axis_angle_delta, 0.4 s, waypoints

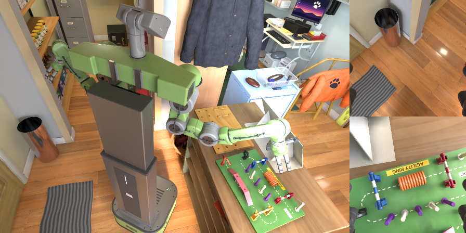R 173 -706 246, 21 -36 -91, -87 -49 0, 126, tips 18 -75 146, 18 74 147, -18 73 147, -18 -74 147. L 138 677 315, 8 49 -87, 99 -17 0, 126, tips 18 74 147, 18 -74 147, -18 -74 147, -18 74 147. Base. Camera -605 -420 1093, 67 25 -70, 41 -91 6

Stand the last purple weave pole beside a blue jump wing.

right position: -1.4 -4.4 5.1; rotation: -0.63 -0.32 0.71 0.7; thumb: 0.0 0.0 0.0; index: 0.0 0.1 0.0; middle: 0.0 0.0 0.0; ring: 0.0 -0.1 0.0
left position: 0.0 0.0 0.0
base: 0.0 0.0 0.0
